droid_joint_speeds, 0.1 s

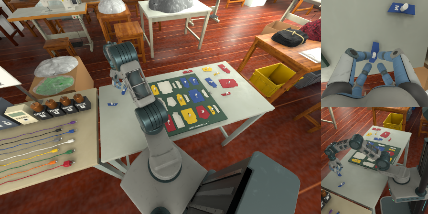R joints 27 -11 43 77 0 59 -19, 661 -206 60, 0 0 -100, 100 4 0, 30, tips 0 -24 157, 25 0 158, 0 24 157, -25 0 158. Torso joints 580. Base. Head -48 54. Camera -11 109 722, 39 -44 -81, -74 -67 0

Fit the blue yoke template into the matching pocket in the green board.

[0.00, 0.00, 0.14, 0.06, 0.00, -0.20, 0.00, 0.85, 0.000, 0.049, 0.009, -0.051, 0.000, 0.000, 0.000, -0.056, 0.000, 0.059, 0.000, 0.000, 0.000, 0.000, 0.000, 0.00, 0.00, 0.00]
